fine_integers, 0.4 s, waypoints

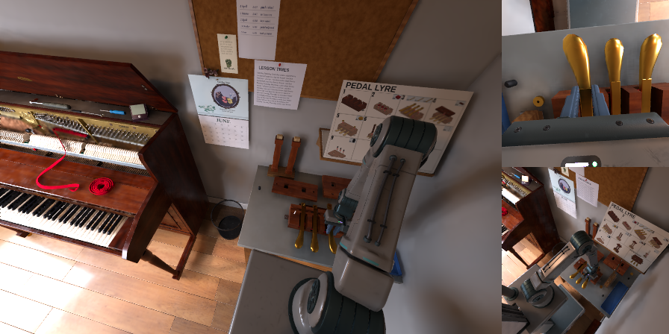R 403 -100 90, -21 -1 -98, -7 100 0, 20. Base. Camera -2 172 920, 62 18 -76, 28 -96 0
40323,-10041,9014,982,-29247,107,1968,0,0,0

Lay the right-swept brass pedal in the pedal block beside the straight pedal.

40487,-10073,8071,973,-29264,70,0,0,0,1
